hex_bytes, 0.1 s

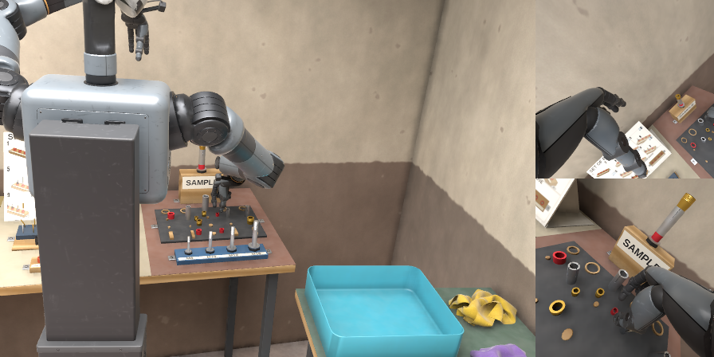R -103 834 1740, -9 99 -5, -47 0 88, 12, tips 17 27 124, 25 66 125, 6 43 74, -13 40 67. L -367 300 1664, 0 100 0, 11 0 -99, 96, tips 17 13 122, 29 -106 123, 6 -107 125, -18 -107 121. Camera 875, 3 38 92, 100 -9 0

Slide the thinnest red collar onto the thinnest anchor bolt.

7F580785B800800800E04800800800800800800800800800800800800800800800800800800000800800800800800800800800800800800800
